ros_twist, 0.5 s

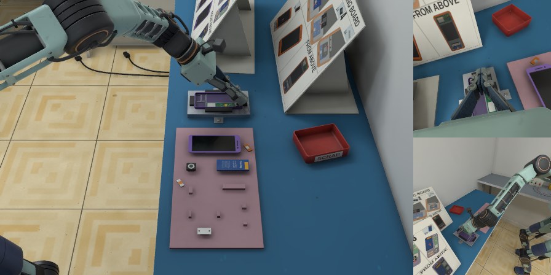R 698 339 841, 67 -12 -73, -19 -98 0, 0. Camera 430 -632 1692, 13 70 -70, 98 -18 0

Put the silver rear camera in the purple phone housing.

twist: {linear: {x: -0.011, y: 0.002, z: 0.000}, angular: {x: 0.00, y: 0.00, z: 0.00}}
gripper: {position: 0.000}
